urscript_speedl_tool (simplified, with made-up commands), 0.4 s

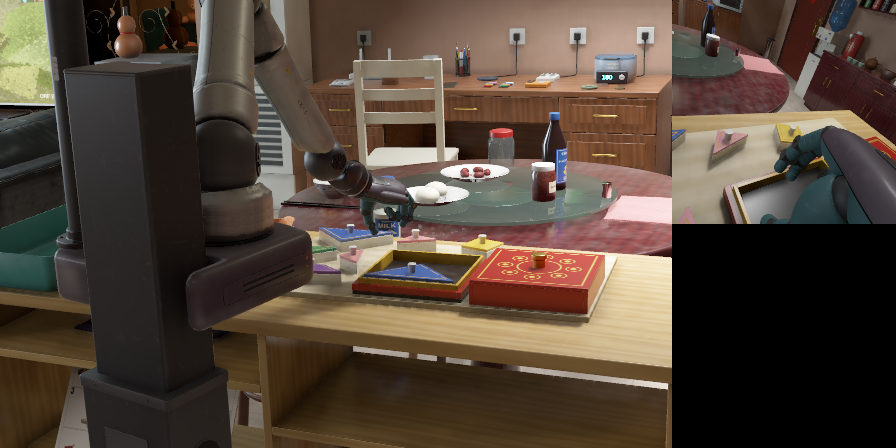R 76 525 1969, 7 92 39, 91 -23 36, 42, tips 15 18 124, 24 75 126, 6 75 125, -10 40 65, -22 39 60. Base. Camera 639, -1 26 97, 100 5 0

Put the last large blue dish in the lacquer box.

speedl(in_tool([0.137, 0.000, 0.048, -0.03, -0.07, 0.14]), a=5)
rq_move(143)
set_thumb([0.000, 0.000, 0.000])
set_index([0.000, 0.000, 0.000])
set_middle([0.000, 0.000, 0.000])
set_ring([0.000, 0.000, 0.003])
set_little([0.000, 0.000, 0.000])
set_base([0.000, 0.000, 0.000])
